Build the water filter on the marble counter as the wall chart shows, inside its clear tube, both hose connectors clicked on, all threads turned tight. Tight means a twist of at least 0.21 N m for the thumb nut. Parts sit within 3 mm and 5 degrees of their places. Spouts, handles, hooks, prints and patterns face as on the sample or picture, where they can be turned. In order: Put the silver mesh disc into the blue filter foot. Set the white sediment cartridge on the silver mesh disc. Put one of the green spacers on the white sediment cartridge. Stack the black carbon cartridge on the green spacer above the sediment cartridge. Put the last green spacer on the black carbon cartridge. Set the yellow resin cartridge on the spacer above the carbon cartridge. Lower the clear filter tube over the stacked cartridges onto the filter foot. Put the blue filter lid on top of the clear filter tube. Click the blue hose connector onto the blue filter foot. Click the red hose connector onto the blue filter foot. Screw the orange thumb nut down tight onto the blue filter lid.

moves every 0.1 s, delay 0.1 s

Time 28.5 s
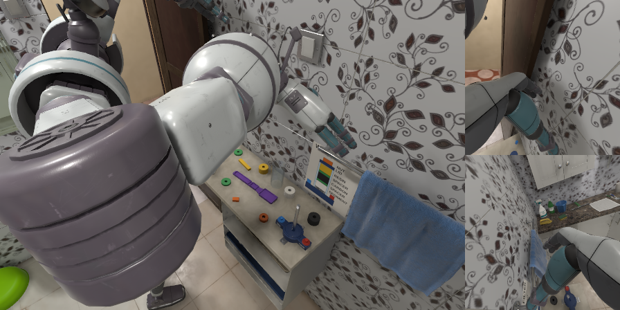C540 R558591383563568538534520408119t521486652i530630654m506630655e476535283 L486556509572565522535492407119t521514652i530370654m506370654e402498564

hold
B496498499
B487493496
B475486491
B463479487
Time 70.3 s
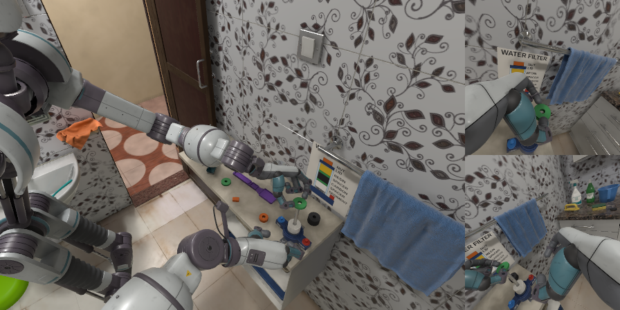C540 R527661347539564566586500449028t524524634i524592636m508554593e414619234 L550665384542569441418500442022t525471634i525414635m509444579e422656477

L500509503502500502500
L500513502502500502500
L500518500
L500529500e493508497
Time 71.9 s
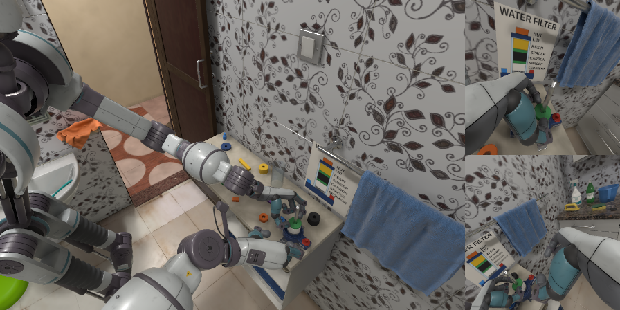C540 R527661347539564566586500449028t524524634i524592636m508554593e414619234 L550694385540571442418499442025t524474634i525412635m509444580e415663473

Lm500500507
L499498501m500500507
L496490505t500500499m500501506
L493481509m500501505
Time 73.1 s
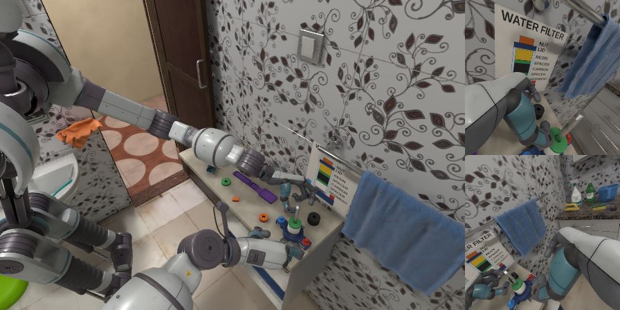C540 R527661347539565565586500448028t524524634i524592636m508554593e414619234 L563692398534565432411499455033t524479638i523405639m509446593e421653483

L516516508498504498500
L508507504
hold
hold
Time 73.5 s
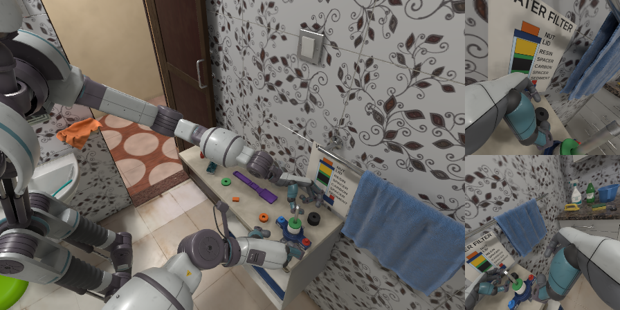C540 R527661347539564566586500448028t524524634i524592636m508554593e414619234 L567696400532563429409500458033t524479638i523405639m509446593e425649483

hold
L505505500
L510510500
L510515499
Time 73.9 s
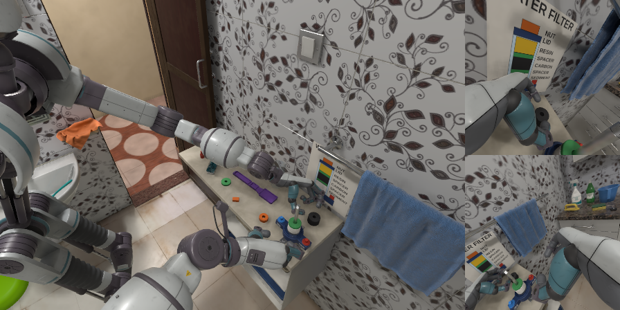C540 R527661347539565565586500448028t524524634i524592636m508554593e414619234 L569699400532563429409500458033t524479638i523405639m509446593e426649480

L508517497t500498496i500502497
L505516496t500494496i501505496
L503512496
L501507497t500496498i501504498
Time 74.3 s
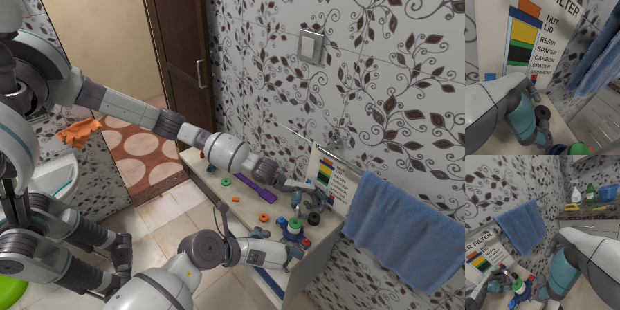C540 R527661347539564566586500448028t524524634i524592636m508554593e414619234 L572705399532563429409500458026t524474634i525409636m509446593e429649475

L500503499t500499499i500504499
Li500505500
Lt500498500i500505500
Lt500495500i500505500
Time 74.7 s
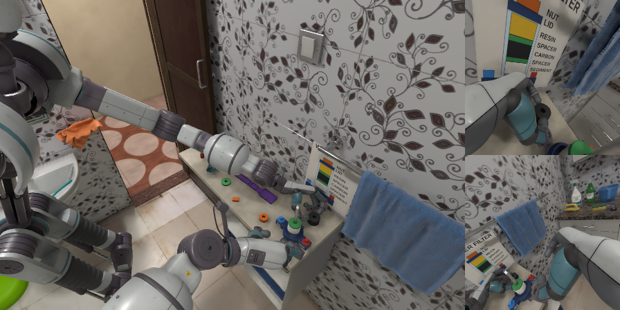C540 R527661347539564566586500449028t524524634i524592636m508554593e414619234 L572706398533563429409500458023t524473633i525414635m509446593e428650475

Lt500499500i500501500
L500499500t501496498i501504498m500500498
L500491500t501493497i501507497m500501496
L499481500t501491498i501508497
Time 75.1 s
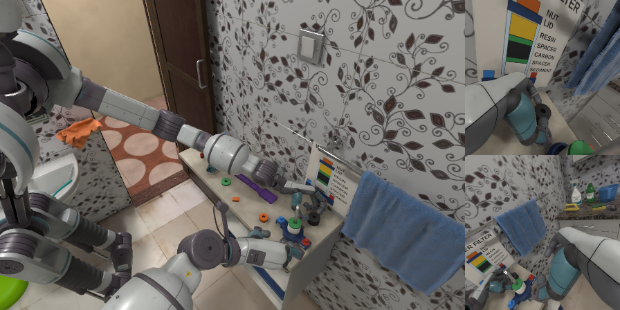C540 R527661347539564566586500449028t524524634i524592636m508554593e414619234 L572705398533563429409500458021t525472633i525414635m509446591e428650475

L493469499500498499500t500491498i501510497m500500496e492502513
L485462498500496499500t500492498i501508498m500500496e485507515
L481457497500496499500t500493498i501507498m500500496
L480455497500496499500t500492497i501508497m500500496
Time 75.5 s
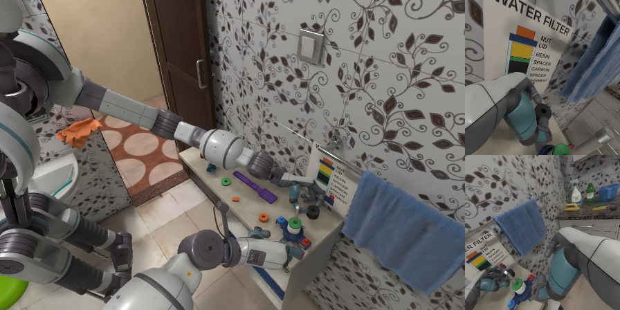C540 R527661347539564566586500449028t524524634i524592636m508554593e414619234 L567689398537563431411501454020t524471634i525415635m509446586e423652481

L479458496500495499500t500491497i501509497m500500496
L479458496500495499500m500500496e488506509
L479457494500495499500m500500496e493502508
L480457492500495499500m500499497e497500504
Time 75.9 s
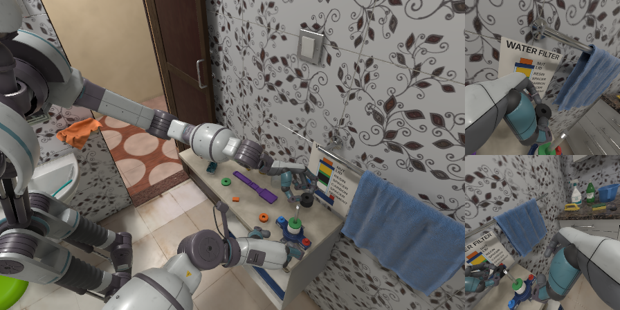C540 R527661347539564566586500449028t524524634i524592636m508554593e414619234 L558670397543562435415503447020t524471634i525415636m509446581e418655485

L482464482499496501500
L485472473499497502500
L489489472
L493503476500500501500
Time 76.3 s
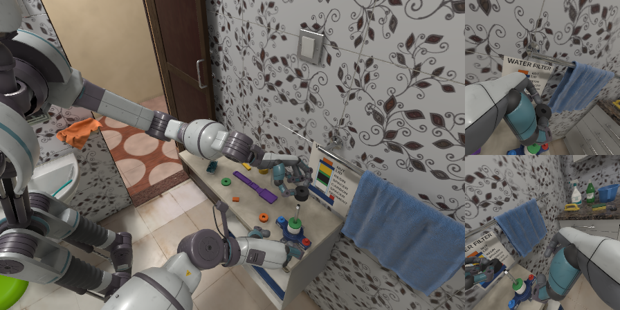C540 R527661347539564566586500449028t524524634i524592636m508554593e414619234 L551659388546562436418501442021t524471634i525415636m509445579e419656481

L496508487500500501500
L499504496
Lt500494497i501507497m500499499
Lt500496498i501504498
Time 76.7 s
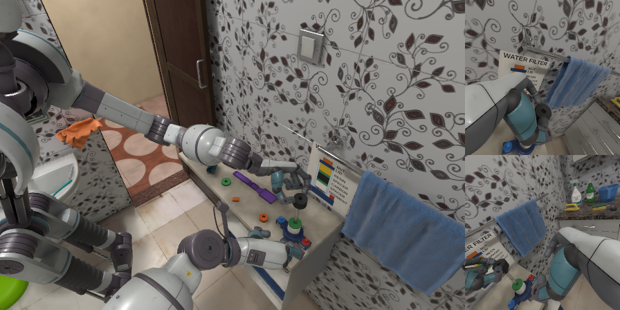C540 R527661347539564566586500449028t524524634i524592636m508554593e414619234 L549661385545563436418500442021t524471634i525415636m509445579e418658478

hold
hold
L500505501498500501500e499500502
L499510502496500502500e497501503
L499514502497500502500
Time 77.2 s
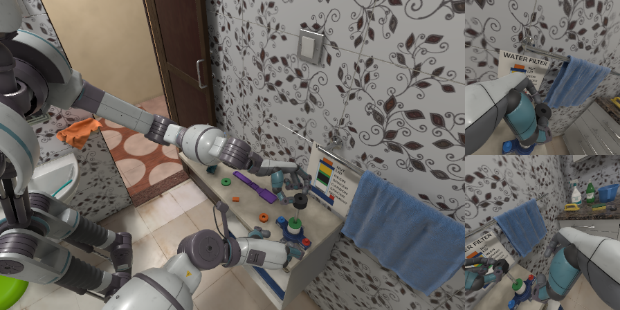C540 R527661347539564566586500449028t524524634i524592636m508554593e414619234 L549662385544562435418498442021t524471634i525414635m509444578e418658479

L500517501
L500526500
L500534500e490510495
L500537500e490510495
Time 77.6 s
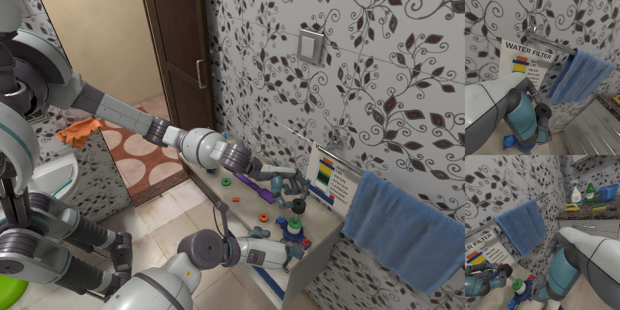C540 R527661347539565566586500448028t524524634i524592636m508554593e414619234 L549674385543561434418496443021t524471634i525414635m509444578e415662477

L500534500e491509494
L500527500e493508495
L500518500t500498499i500503499e496505496
L500511500t500499500i500501500
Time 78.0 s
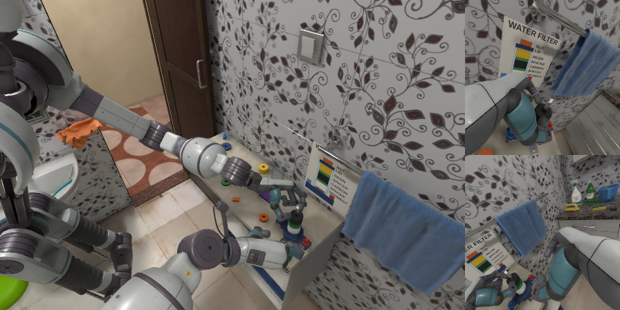C540 R527661347539565566586500449028t524524634i524592636m508554593e414619234 L549685385544561434418496443021t524471634i526415635m509444578e412665475

L500505500t500501500i500499500
hold
Lt500502500i500499500
Lt500502500i500498500
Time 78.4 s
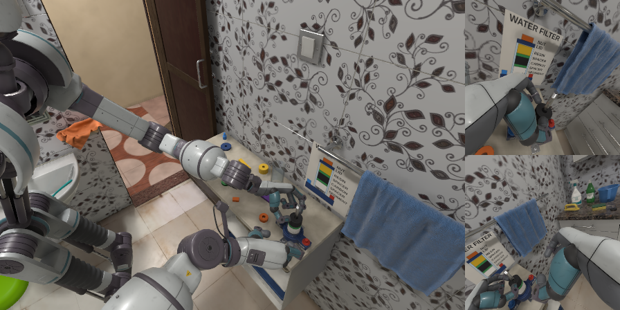C540 R527661347539564566586500449028t524524634i524592636m508554593e414619234 L549687385544561434418496442022t524471634i525414635m509444578e411665475

Lt500504500i500497500
Lt500504500i499495500m500501504
Lm500502508
L500498501t500501500m500501510
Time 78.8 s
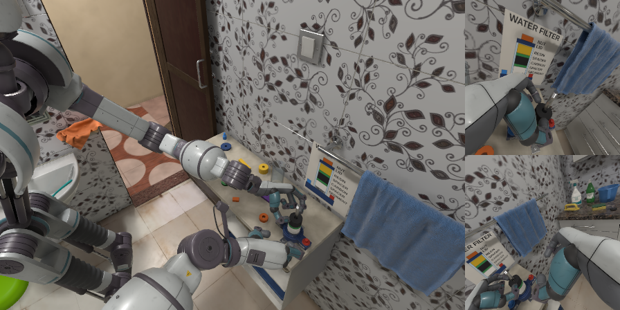C540 R527661347539564566586500449028t524524634i524592636m508554593e414619234 L549687385544561434418496442028t524476634i525409635m509445582e411665475

L497491505i500499500m500501509
L494482509m500500506
L490475513m500500504e497494518
L487473516500499500500i500499501e495494520
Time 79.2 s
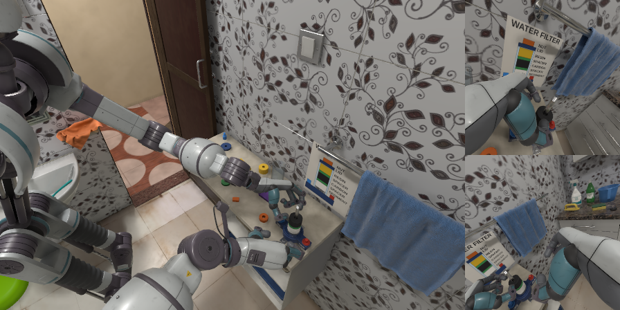C540 R527661347539564566586500449028t524524634i524592636m508554593e414619234 L547682388544561434418496442028t524476634i525408635m509446591e410664479

L479481522500494501500e485503516
L470493525500488502500t500501500e474513509
L465504526501484501500e467519502
L463510526502482501500e465521497
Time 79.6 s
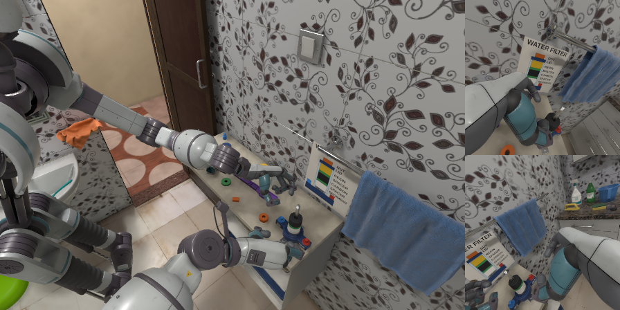C540 R527661347539564566586500449028t524524634i524592636m508554593e414619234 L538675399551562440426495433029t524477634i525407636m509446592e400668485

L462514526502481502500e465521494
L462515526501481502500e466519492
L463514526501481502500e468517491
L463515526502481502500e470516491
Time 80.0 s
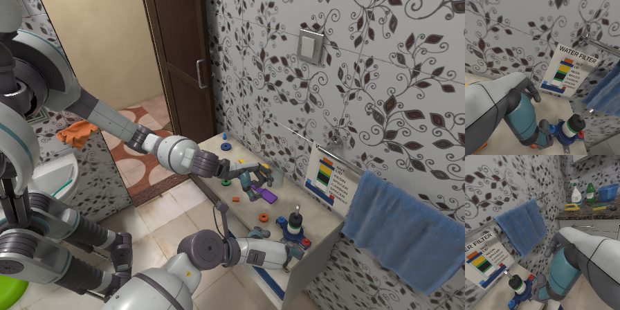C540 R527661347539564566586500449028t524524634i524592636m508554593e414619234 L522681412564564457447495415030t524477634i525407636m509446592e385676483

L463515526502481502500e471514490
L463515526502481502500e472513489
L464515526502481502500e474511489
L464516526502480503500e476511489
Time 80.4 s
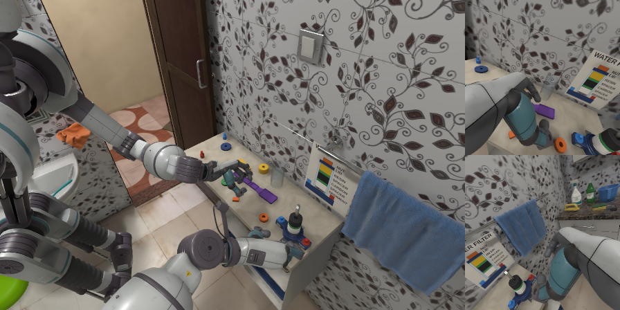C540 R527661347539564566586500449028t524524634i524592636m508554593e414619234 L506687424571567477473496404030t524477634i525407636m509446592e373682480

L464514527502480503500e477509489
L464515526502480502500e477508489
L464515526502481502500e478508489
L465515525502481502500e474511480
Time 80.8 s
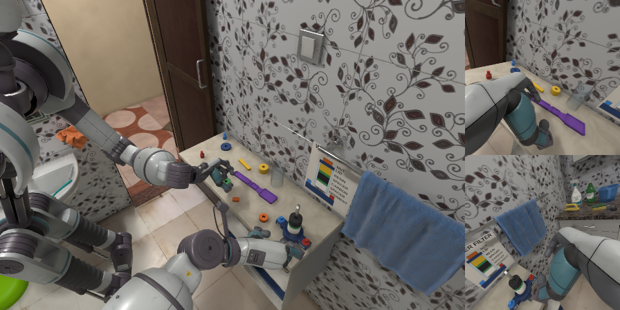C540 R527661347539564566586500449028t524524634i524592636m508554593e414619234 L491693437573569499501498400030t524477634i525407636m509446592e362685476

L470513523501483502500e470514466
L476510518501486502500e471513460
L484507511502491502500e482508472
L492504505501495501500
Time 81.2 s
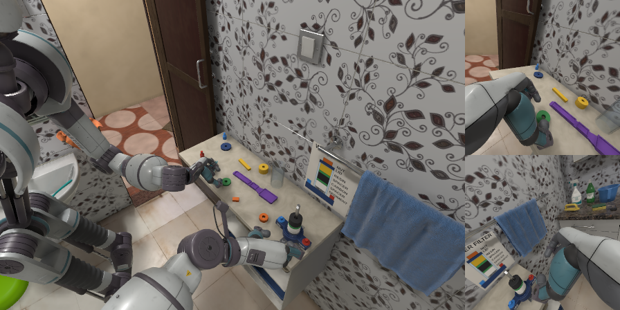C540 R527661347539564566586500449028t524524634i524592636m508554593e414619234 L479698448569571516523499403030t524477634i525407636m509446592e350690464

hold
L500502501
L500501500501499500500
hold
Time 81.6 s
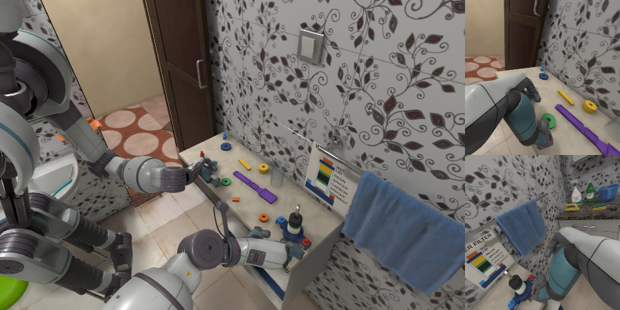C540 R527661347539564566586500449028t524524634i524592636m508554593e414619234 L478698449568571518525500403030t524477634i525407636m509446592e350690463

hold
L506509502
L511517504
L514521504
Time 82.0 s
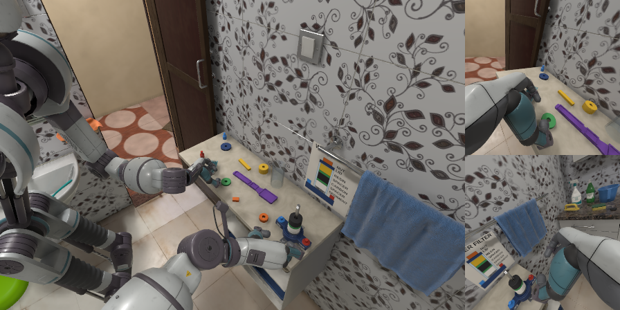C540 R527661347539564566586500448028t524524634i524592636m508554593e414619234 L480701449568571519526500403030t524477634i525407636m509446592e351690462

L514521503t500498500i500501499e507499501
L513519503t500494500i500504499
L511515503
L506509502t500497500i500505500
